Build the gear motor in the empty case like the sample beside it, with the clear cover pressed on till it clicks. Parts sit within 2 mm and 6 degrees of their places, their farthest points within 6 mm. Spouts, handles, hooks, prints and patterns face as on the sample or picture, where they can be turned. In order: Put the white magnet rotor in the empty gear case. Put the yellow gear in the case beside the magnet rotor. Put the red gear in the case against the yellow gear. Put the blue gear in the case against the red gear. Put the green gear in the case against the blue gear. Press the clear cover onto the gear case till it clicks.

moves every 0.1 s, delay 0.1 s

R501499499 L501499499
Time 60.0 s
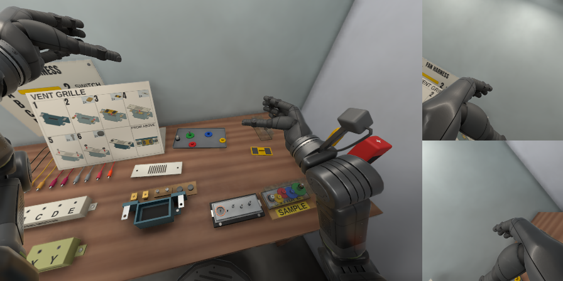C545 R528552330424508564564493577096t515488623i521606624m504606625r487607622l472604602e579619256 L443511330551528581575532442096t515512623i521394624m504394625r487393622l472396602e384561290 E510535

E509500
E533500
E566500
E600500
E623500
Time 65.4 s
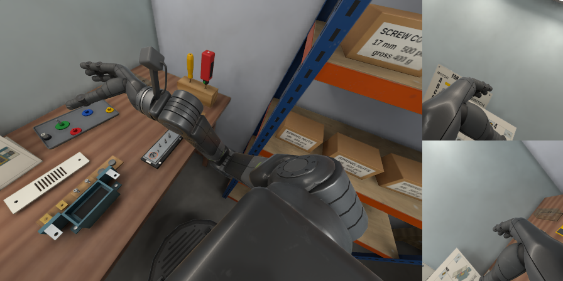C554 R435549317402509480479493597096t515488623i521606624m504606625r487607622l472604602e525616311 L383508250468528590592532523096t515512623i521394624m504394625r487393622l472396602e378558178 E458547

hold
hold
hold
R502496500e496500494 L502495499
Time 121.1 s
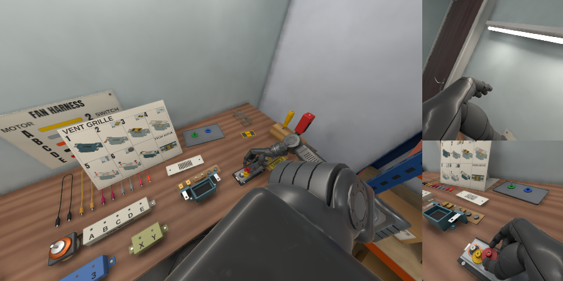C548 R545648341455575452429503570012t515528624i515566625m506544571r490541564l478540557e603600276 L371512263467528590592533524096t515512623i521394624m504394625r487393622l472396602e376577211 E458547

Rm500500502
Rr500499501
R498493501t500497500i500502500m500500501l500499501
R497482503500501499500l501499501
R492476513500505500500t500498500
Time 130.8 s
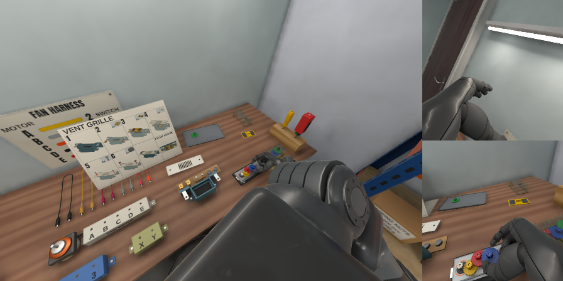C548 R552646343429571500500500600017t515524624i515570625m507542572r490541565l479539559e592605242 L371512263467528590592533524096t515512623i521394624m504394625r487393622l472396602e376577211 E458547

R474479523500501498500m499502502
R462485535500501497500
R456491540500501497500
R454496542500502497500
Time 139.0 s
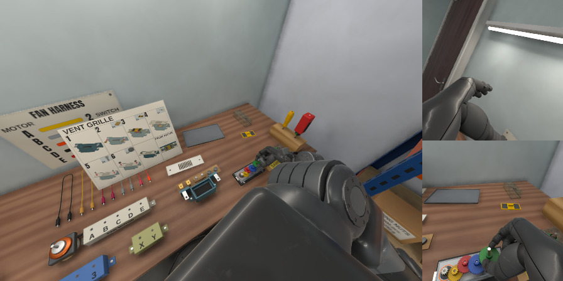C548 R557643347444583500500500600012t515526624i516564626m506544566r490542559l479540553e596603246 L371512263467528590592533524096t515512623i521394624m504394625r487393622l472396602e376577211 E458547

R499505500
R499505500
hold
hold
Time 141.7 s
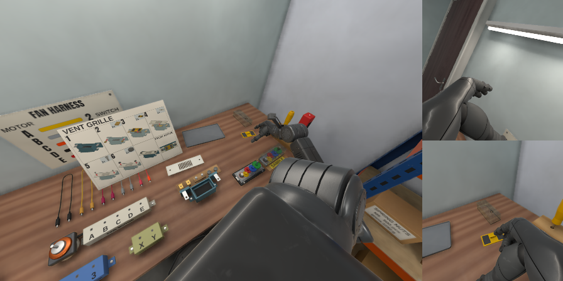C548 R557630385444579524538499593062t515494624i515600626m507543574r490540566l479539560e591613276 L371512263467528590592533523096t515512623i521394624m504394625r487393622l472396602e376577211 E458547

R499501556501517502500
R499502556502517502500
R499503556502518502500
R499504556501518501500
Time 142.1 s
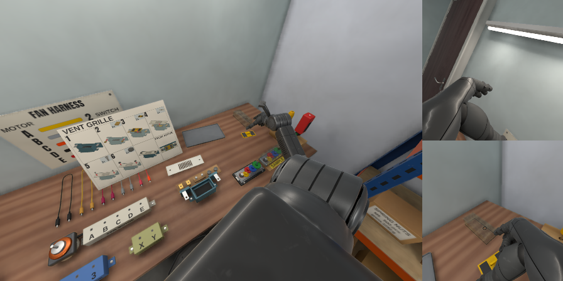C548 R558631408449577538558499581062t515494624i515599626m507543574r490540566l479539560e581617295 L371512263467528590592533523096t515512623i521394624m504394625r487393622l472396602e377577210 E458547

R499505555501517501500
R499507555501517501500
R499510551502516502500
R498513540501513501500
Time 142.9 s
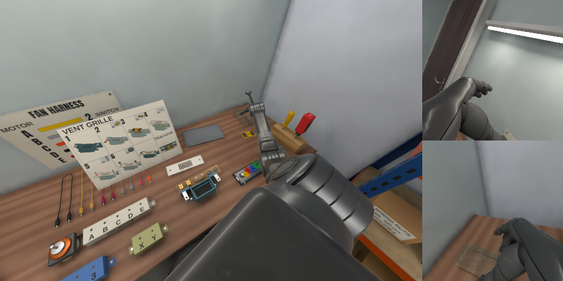C548 R559638442463574556583500556062t515494625i515599626m507543574r490540566l479539560e557612323 L371512263467528590592533523096t515512623i521394624m504394625r487393622l472396602e377577210 E458547

hold
hold
hold
hold
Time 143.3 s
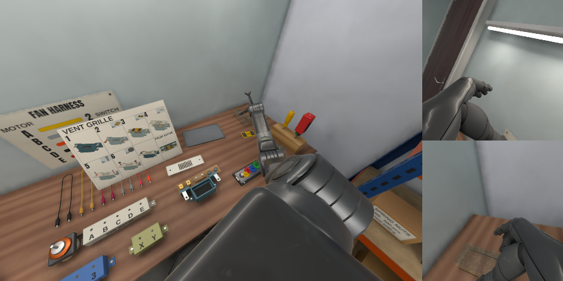C548 R559638442463574556584500555062t515494624i515599626m507543574r490540566l479539560e557612323 L371512263467528590592533523096t515512623i521394624m504394625r487393622l472396602e377577210 E458547

R500498499
R500498498
hold
R500498498
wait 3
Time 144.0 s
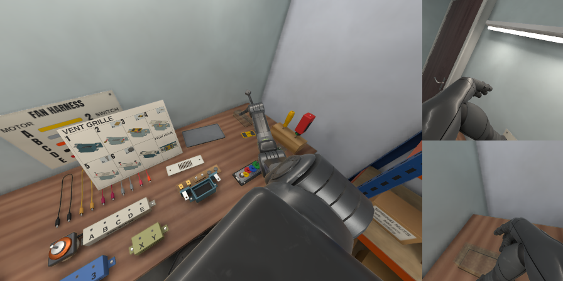C548 R559638442463574556584500555062t515494624i515599626m507543574r490540566l479539560e557612323 L371512263467528590592533523096t515512623i521394624m504394625r487393622l472396602e377577210 E458547

Ri501500500m500500501
Rt500499500i502502500m499501512r500499505l500500501
Rt500496499i504504499m498510532r499501525l501498514
Rt500495499i505506498m498538546r497527550l499510538
Rt500495499i504505499m498559537r497561549l494542546
Rm500545518r498560528l492564527
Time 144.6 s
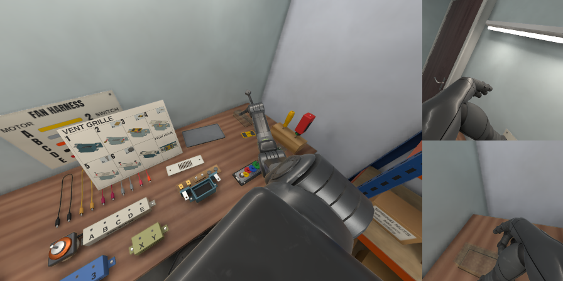C548 R559638442463574556584500555072t515491624i519602625m505554608r489542594l480537577e557612323 L371512263467528590592533523096t515512623i521394624m504394625r487393622l472396602e377577210 E458547

Rm500525502r500536506
Rm500511499r501515498l499526494
Rr500508499l500509496
R499501500t500508501i500492501m500494500r500497499l500493504
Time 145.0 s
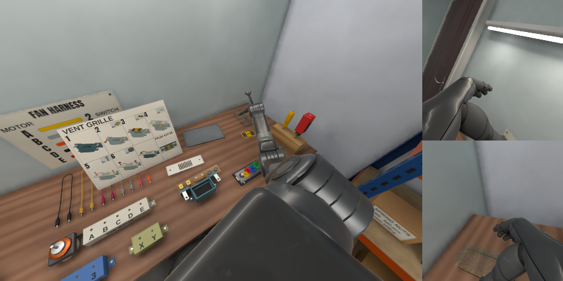C548 R559638442463574556584500555096t515488623i521606624m504602625r488601623l472600605e557612323 L371512263467528590592533523096t515512623i521394624m504394625r487393622l472396602e377577210 E458547

R497507504t500514501i500486501m500488500r500489500l500494503
R494513507500499500500t500513501i500487501m500488500r500489500l500493503
R494516508t500504500i500499500m500500501r500494500
R496516506t500501500i500499500m500499500r500500499l500499500
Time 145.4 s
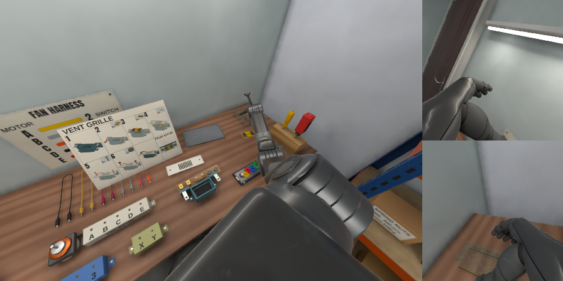C548 R558641444463574556583500555078t515500624i521593625m504594625r488595622l473593608e555611324 L371512263467528590592533523096t515512623i521394624m504394625r487393622l472396602e377577210 E458547

R498515503t500503500m500499500r500497500
R499514500t500508500i500496500m500496499
R499514499t500501500i500499500m500499500r500498500
R499512498t500499500i500499500m500498500r500499500l499504499
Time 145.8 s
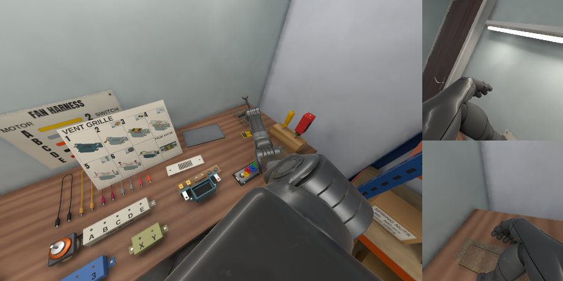C548 R557648446463575555583500556073t515504624i521591625m504593625r488592622l473589609e553610326 L371512263467528590592533523096t515512623i521394624m504394625r487393622l472396602e377577210 E458547

hold
R500500499m500498500
hold
hold
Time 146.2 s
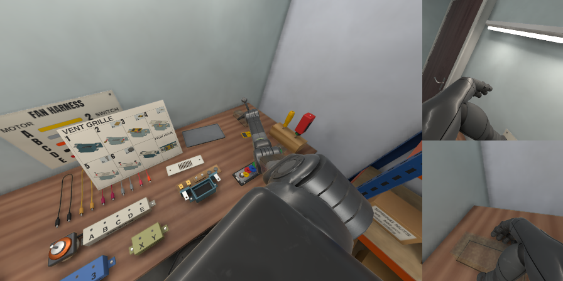C548 R557651445463574555583500556072t515503624i521591626m504591625r488591622l472592608e553611326 L371512263467528590592533523096t515512623i521394624m504394625r487393622l472396602e377577210 E458547

hold
hold
hold
R500498500
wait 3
R500498499t500504500i500496500m500496500r500496500l500496501
Rt500505500m500495500r500495500l500495501
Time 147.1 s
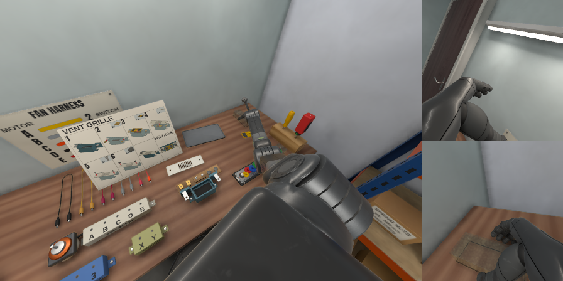C548 R557651446463574555583500556072t515503624i521590625m504590625r488591622l472592608e552610326 L371512263467528590592533523096t515512623i521394624m504394625r487393622l472396602e377577210 E458547

Rt500505500i500496500m500495500r500495500l500495501
Rt500505500i500496500m500495500r500495500l500495500
Rt500504500i500495500m500495500r500495500l500495500
Rt500504500i500495500m500495500r500495500l500496500
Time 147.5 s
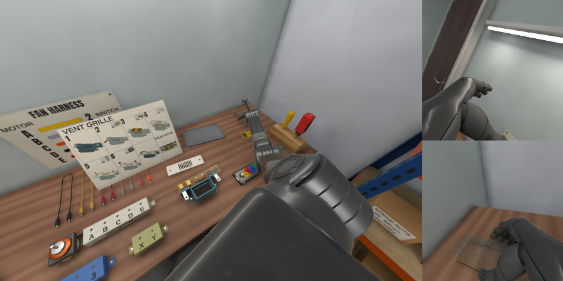C548 R557651446463574555583500556060t515509624i521585625m504584625r488584622l472584609e553610326 L371512263467528590592533523096t515512623i521394624m504394625r487393622l472396602e377577210 E458547

Rt500504500i500495500m500495500r500495500l500496500
Rt500504500i500495500m500495500r500495500l500496500
Rt500499500i500499500m499500500r500495500l500496500
Rt501513499i500494499m500497499
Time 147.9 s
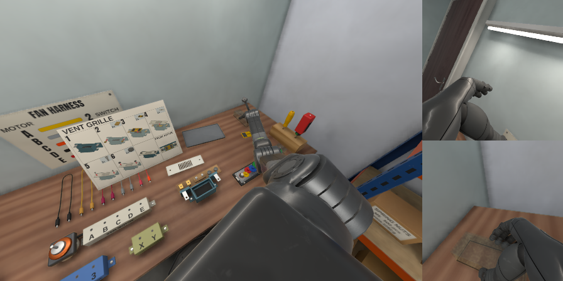C548 R557651446463574555583500556053t515511625i521580626m504579626r488578622l472579609e553610326 L371512263467528590592533523096t515512623i521394624m504394625r487393622l472396602e377577210 E458547

Rt502530494i500487498m500494498r500497499
Rt503544487i500479496m501489497r500495499
Rr500494499
Rt503543487i500475495m500486497l500497500
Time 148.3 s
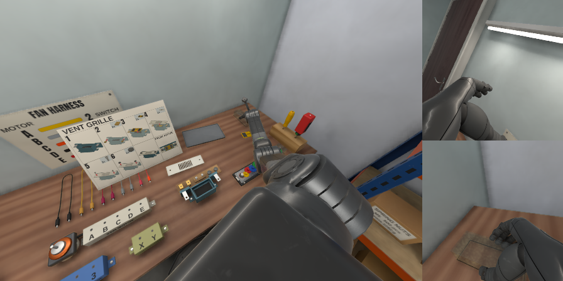C548 R557651446463575555583500556050t516514624i521580625m504579625r487578622l472578609e553610326 L371512263467528590592533523096t515512623i521394624m504394625r487393622l472396602e377577210 E458547

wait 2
Rt502543486
hold
R499489499
R500478498
R500470487501495500500e521506486
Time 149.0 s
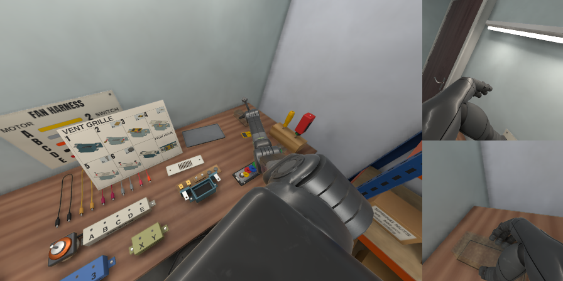C548 R557650446463575555583500556049t516514624i521579625m504578625r487577622l472575609e553610326 L371512263467528590592533523096t515512623i521394624m504394625r487393622l472396602e377577210 E458547

R500469472501488500500
R499474459500482500500
R499477453500479500500
R498482451500478500500
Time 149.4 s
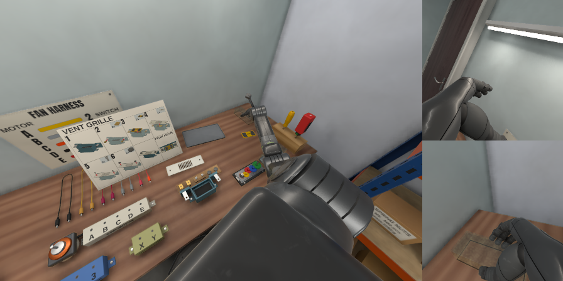C548 R557639437456574551575500566049t516514624i521579625m504578625r487577622l472575609e564614317 L371512263467528590592533523096t515512623i521394624m504394625r487393622l472396602e377577210 E458547

R497484452500478500500
R497486453500478500500
R497487453500478500500t501543486r501494499l501498500
R497488453500478500500
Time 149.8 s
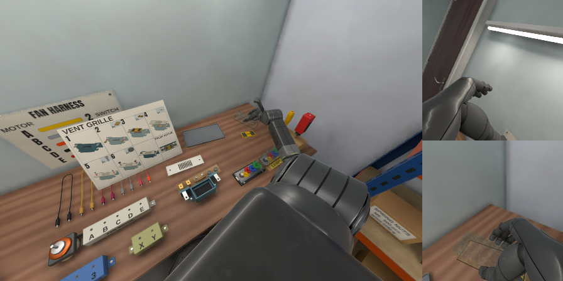C548 R555634418444575536554499584049t516514624i521579625m504578625r487577622l472575609e580613303 L371512263467528590592533523096t515512623i521394624m504394625r487393622l472396602e377577210 E458547

R497488453500478501500
R497490453500478501500
R497491454500478500500
R497491454500478500500
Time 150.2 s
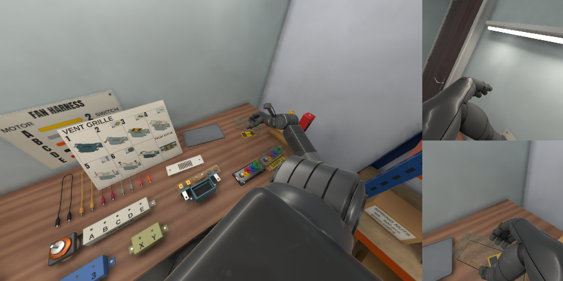C548 R554630399436574519527499596049t516514624i521579625m504578625r488577622l473575609e592609291 L371512263467528590592533523096t515512623i521394624m504394625r487393622l472396602e376577210 E458547

R496491454500478500500
R496492454500479501500
R496493455500479501500t500543486
R496495455500479500500
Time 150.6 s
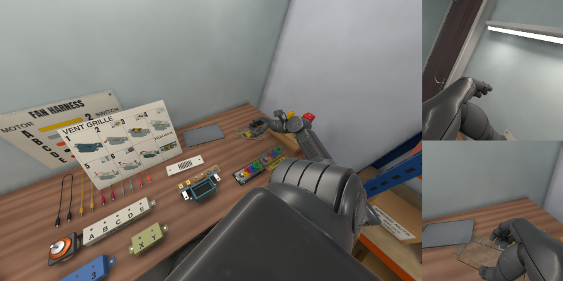C548 R552627381433575500499499600049t516514624i521579625m504578625r488577622l473575609e597606281 L371512263467528590592533523096t515512623i521394624m504394625r487393622l472396602e376577210 E458547

R495496456500478500500
R495497456500478500500
R495498456500478501500
R495502456500479500500
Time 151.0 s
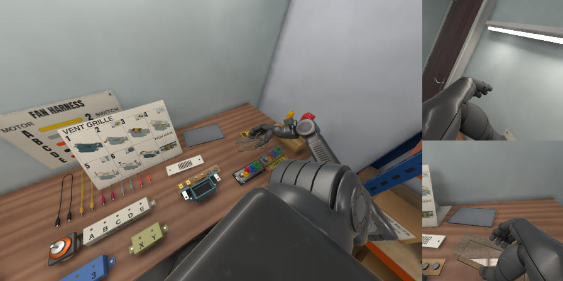C548 R551625363436575482471499596049t516514624i521579625m504578625r488577622l473575609e599604274 L371512263467528590592533524096t515512623i521394624m504394625r487393622l472396602e376577211 E458547

R494506457500479500500
R494514463500482500500
R495522472499486500500
R497525484499492500500
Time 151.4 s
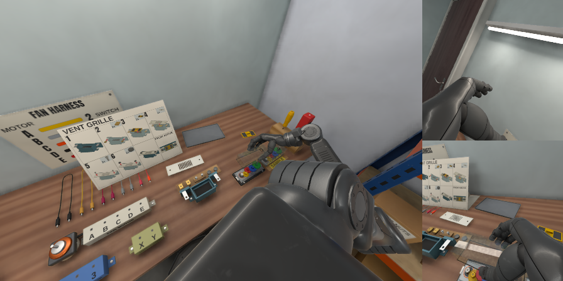C548 R549628346444575465446498584049t516514624i521579625m504578625r488577622l473575609e600604267 L371512263467528590592533524096t515512623i521394624m504394625r487393622l472396602e376577211 E458547

R498524494
R499522500500499500500
R499520501
R499514501
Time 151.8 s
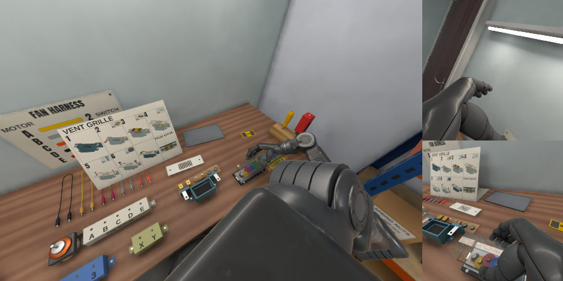C548 R549638341446575461440499580049t516514624i521579625m504578625r488577622l473575609e598606266 L371512263467528590592533524096t515512623i521394624m504394625r487393622l472396602e376577211 E458547

hold
hold
hold
hold
hold
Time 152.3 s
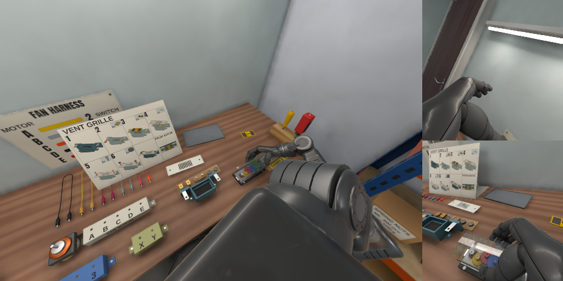C548 R549641341446575461440499580049t516514624i521579625m504578625r488577622l473575609e597607266 L371512263467528590592533524096t515512623i521394624m504394625r487393622l472396602e376577211 E458547

R498500501
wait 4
R500501501499501500500
R500503502
R499505502
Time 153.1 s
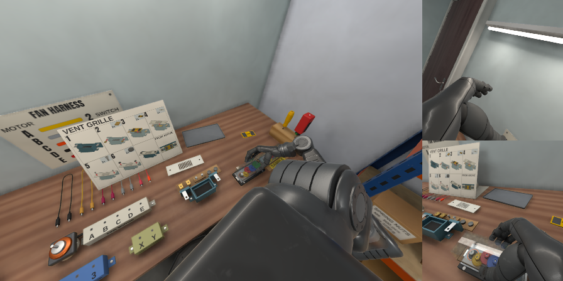C548 R548642342446574461440499580049t516514624i521579625m504578625r488577622l473575609e597607266 L371512263467528590592533524096t515512623i521394624m504394625r487393622l472396602e376577211 E458547

R499505501
R499505501
R499505500
R499505500
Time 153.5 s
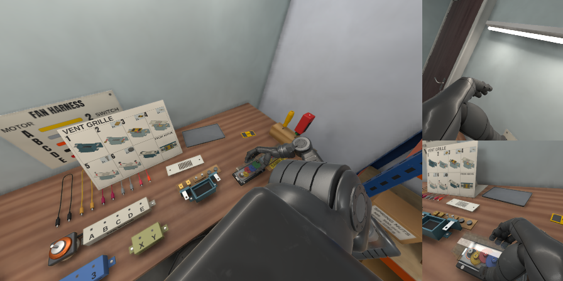C548 R549644342446574460440499580049t516514624i521579625m504578625r488577622l473575609e596608266 L371512263467528590592533524096t515512623i521394624m504394625r487393622l472396602e376577211 E458547

R499505500
R499504501
R499504501
Rt499543486i499476495m501487497l500499500
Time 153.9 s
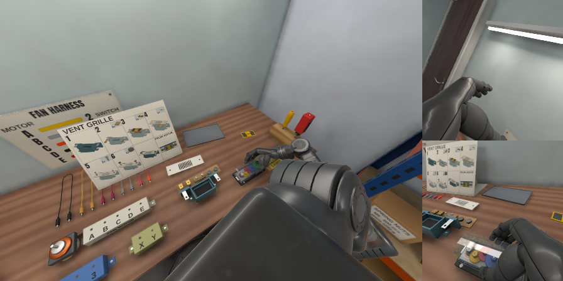C548 R548646342446574461440499580049t516514624i521579625m504578625r488577622l473575609e596609266 L371512263467528590592533524096t515512623i521394624m504394625r487393622l472396602e376577211 E458547

R499499501
hold
hold
hold
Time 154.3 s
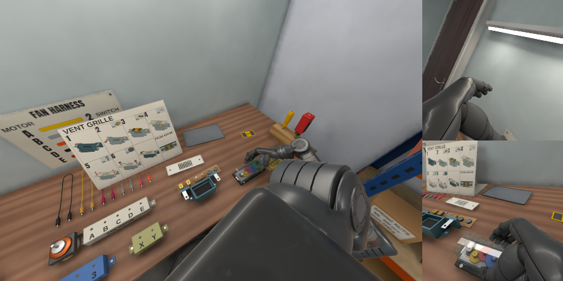C548 R548646342446574460440499580049t515514624i521579625m504578625r488577622l473575609e596609267 L371512263467528590592533524096t515512623i521394624m504394625r487393622l472396602e377577211 E458547

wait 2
R499500500
R499502500
R499505500
R499507500
R500509500
R500511500
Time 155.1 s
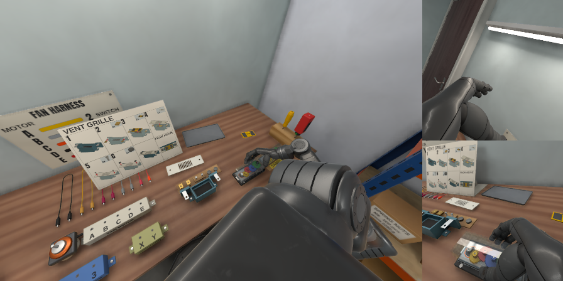C548 R548646342446574461440499580049t516514624i521579625m504578625r488577621l473575609e595609267 L371512263467527590592533524096t515512623i521394624m504394625r487393622l472396602e377577211 E458547

R499512501t503544486l500498500
R499512500
hold
hold
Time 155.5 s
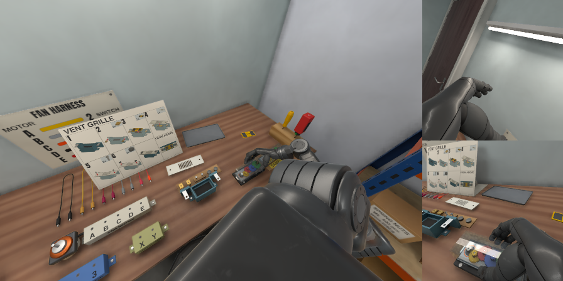C548 R549647343445574461440498580049t518513625i522578625m505578625r488576621l473575609e595609268 L371512263467527590592532524096t515512623i521394624m504394625r487393622l472396602e377578212 E458547

R499507500
R499504500
R499500500
R499498500
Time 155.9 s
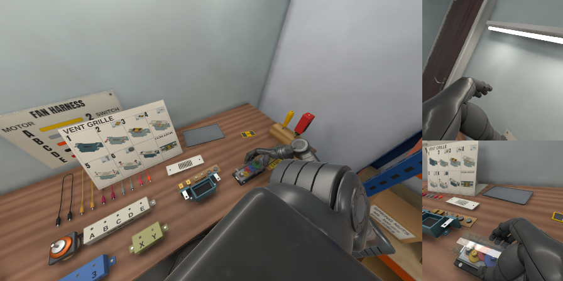C548 R549647343446574460440498580049t518513625i521578625m505578625r488576621l473575609e595609268 L371512263467528590592532524096t515512623i521394624m504394625r487393622l472396602e377577211 E458547

R499498500
R499498500
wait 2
Rt503534492i500482497m500490498r500496499
Rt501512499i500494500m500497500r500499500l500499500
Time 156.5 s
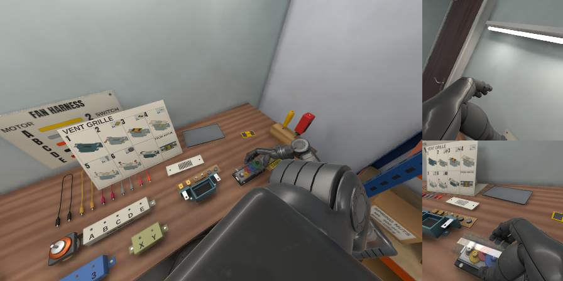C548 R548646342446574460440499580050t516513625i521579626m504578625r488577622l472575609e595609266 L371512263467528590592533524096t515512623i521394624m504394625r487393622l472396602e376577211 E458547

Rt500499500i500501500m500501500r500501500l500501500
Rt500499500i500501500m500501500r500501500l500502500
Rt500499500i500502500m500502500r500502500l500502500
Rt500499500i500502500m500502500r500503500l500503500
Rt500495500i500505500m500505500r500506500l500507500
Rt500494500i500507500m500506500r500507500l501507500
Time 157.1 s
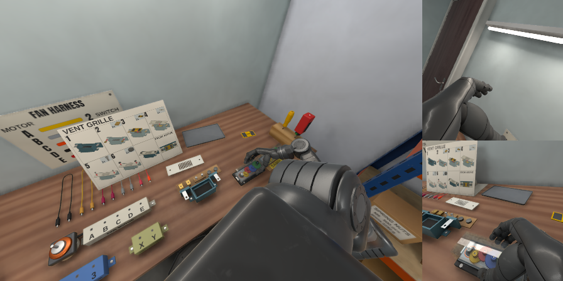C548 R548646342446574461440499580056t516510625i521582626m504581626r488580622l472578609e595609266 L371512263467528590592533524096t515512623i521394624m504394625r487393622l472396602e376577211 E458547

Rt499497500i500504500m500504500r500505500l501505500
Rt499500500i500500499l501503500
Rt499502500i500498500l500503500
Ri500499500l500503500
R499498500t500497500i500504500m500504500r500504500l500505499
R498489499t500491500i500509500m500509500r500510500l500509497
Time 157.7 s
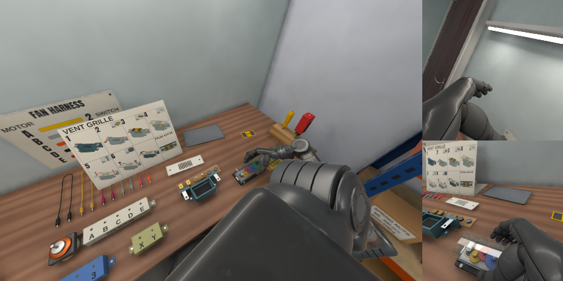C548 R549646342446574461440499580063t515507625i521585626m504586626r488586622l473587609e596609266 L371512263467528590592533524096t515512623i521394624m504394625r487393622l472396602e376577211 E458547

R497477496t500488500i500513500m500513500r500513500l500511496
R494466488
R492460480
R488461472
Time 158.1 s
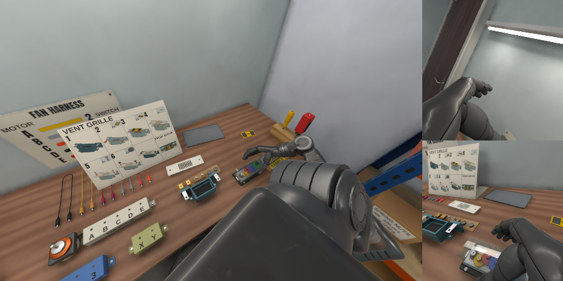C548 R548639340446574461440499580087t515496625i521598626m504598626r488598622l472598606e597607264 L371512263467528590592533524096t515512623i521394624m504394625r487393622l472396602e376577210 E458547

R486466468
R487475471
R490484478
R494492489
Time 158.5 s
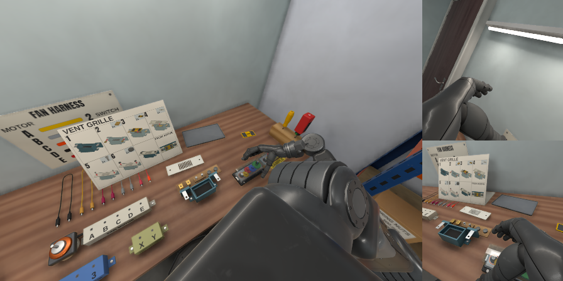C548 R543625329446575461441499580089t515495625i521599625m504599626r488600622l473599605e599603255 L371512263467528590592533524096t515512623i521394624m504394625r487393622l472396602e376577211 E458547

hold
hold
hold
hold
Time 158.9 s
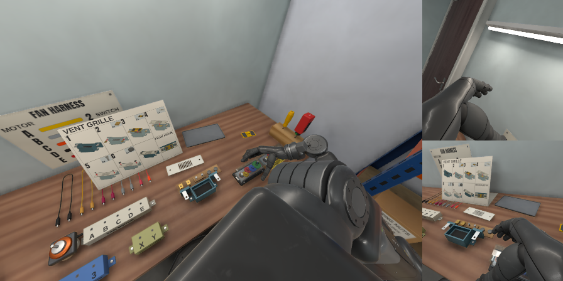C548 R542623326446574461440499580089t515495625i521599625m504599626r488600622l473599605e598602252 L371512263467528590592533524096t515512623i521394624m504394625r487393622l472396602e377577211 E458547

hold
hold
hold
hold
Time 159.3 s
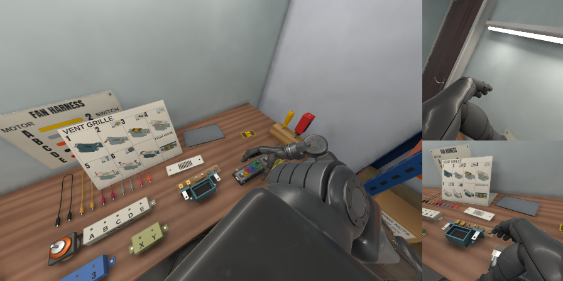C548 R542623326446574461440499580089t515495625i521599625m504599626r488600622l473599605e598602252 L371512263467528590592533524096t515512623i521394624m504394625r487393622l472396602e376577211 E458547

hold
hold
hold
hold
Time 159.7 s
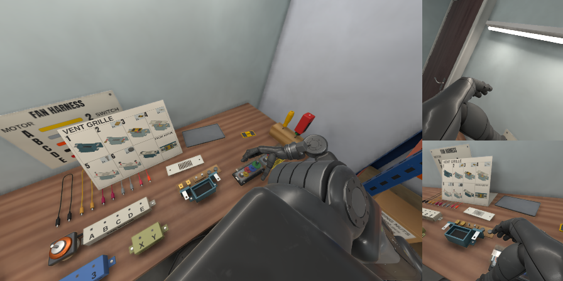C548 R542624326446574461440499580089t515495625i521599625m504599626r488600622l473599605e598602252 L371512263467528590592533524096t515512623i521394624m504394625r487393622l472396602e376577211 E458547

done
